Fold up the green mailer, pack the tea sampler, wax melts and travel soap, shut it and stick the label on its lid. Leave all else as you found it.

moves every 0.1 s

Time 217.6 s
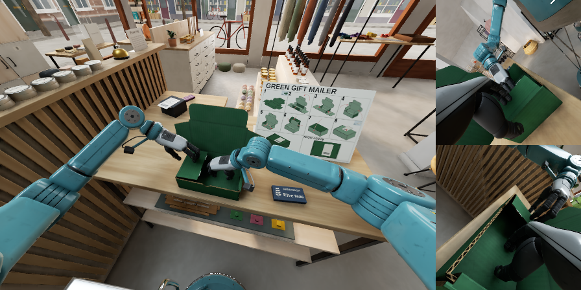C545 R502622332505598517406499533040t515518624i521570624m504575626e585574283 L469607341524596512405521524053t515487624i521419626m504419625e399583287 E508545

Rt503502501i501496500 L501521508508500499500
Ri501497500 L496521507508499499500
Rt503502500i500499500 L494518506507499499500i499501500
Ri501500500 L495512504i499502500
Ri500501501 Li499503500
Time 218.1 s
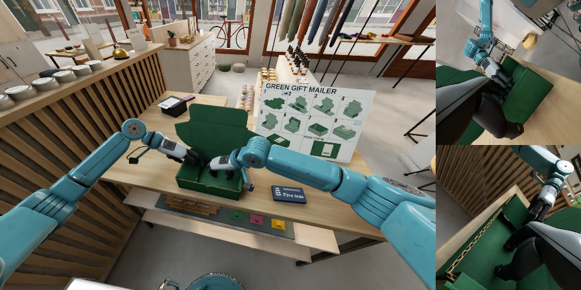C545 R502622332506598517406500533039t515519624i521570624m504575626e585574283 L468615344527594523406520526054t515487624i521416626m504419625e398587283 E508545

Ri500502501 Li500504500
Ri500503501 Li500505500
Ri500504501
Ri500505501 Li500505499m500501500
Rt503501501 Li500505499
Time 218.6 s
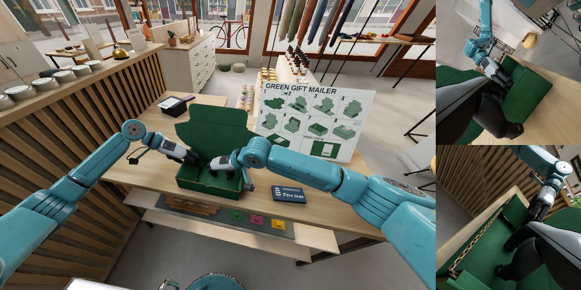C545 R502622332505598517405499533039t515519624i521570625m504575626e585574283 L468615344526593524406520526053t515487624i521418625m504420625e398587283 E508545

Ri500506502 L500503503t500495500i501500500m500505500
Rt503500501i501507502 L501506504499500502500i500499500
Ri501508502 L501509505499499503500m500499500
Ri501509501 L501511505498499504500t500496500m500498500
Rt503499500i500510501 L502511505498499504500t500496500
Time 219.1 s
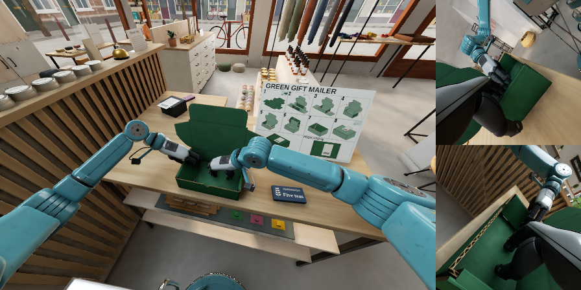C545 R502622332505598517405499533038t515520625i521571625m504575626e585574283 L468617344524594523405518525049t515483624i521417625m504420625e399587284 E508545

Ri500511501 L502510505499499504500
Ri500511501 L501508505499499503500t500497500
Rt503498501i500512502 L500505505t500497500
Ri501513502 L499503504t500497500
Lt500497500m500501500
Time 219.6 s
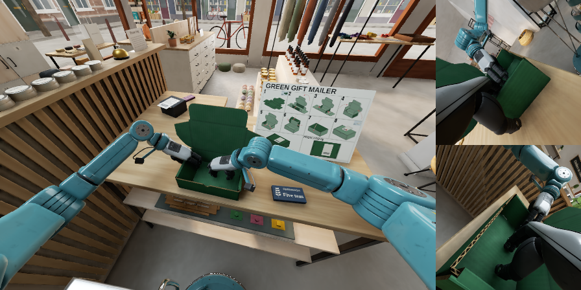C545 R502622332505598517405499532038t515520624i521571625m504575626e585574283 L469620346519596522404514524045t515477624i521417625m504419625e401587285 E508545

Rt503497501i501514501 L498502503t500497500m500501500
Ri501515501 Lt500497500m500501500
Rt503496501 L498502503t500497500m500501500
Ri500515501 Lt500497500m500501500
Rt503495501i500515501 Lt500497500m500501500
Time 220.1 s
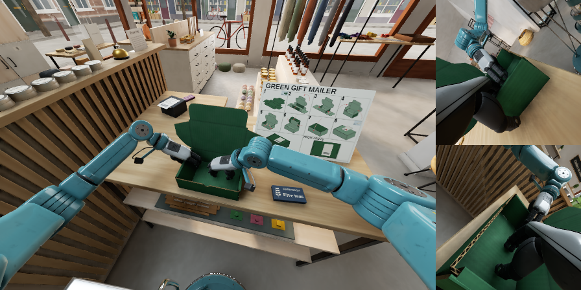C545 R502622332505598517405499532039t515520624i521574625m504575626e585574283 L468620346519596522404514524040t515473624i521416625m504418625e401587285 E508545

Ri500515501 Lt500497500m500501500
Rt502494501 Lt500497500m500501500
Ri501514501
Lt500497500m499500500
Rt502494501
Ri501512501
Rt502494501i501511501 Lt499498500
Rt502493501i501509501 Lt499498500
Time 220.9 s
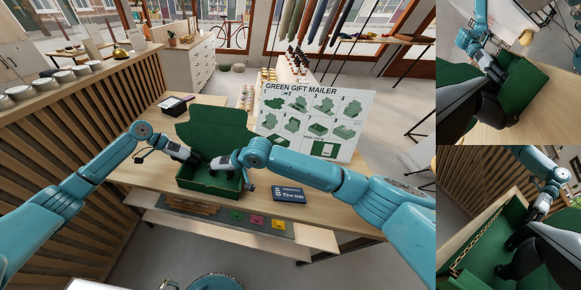C545 R502622332504598517405498532043t515519624i521579626m504575626e585574283 L468620346519596522404514524036t516467624i521416625m504417625e401587285 E508545

Lt500498500
Ri501506501 Lt500497500
Ri501503500 L500502502
Ri501502500 Lt500497500
Ri501501500 Lt501494497i500506500m501503499
Rt503495500i501499500 Lt502482492i500515499m501508498
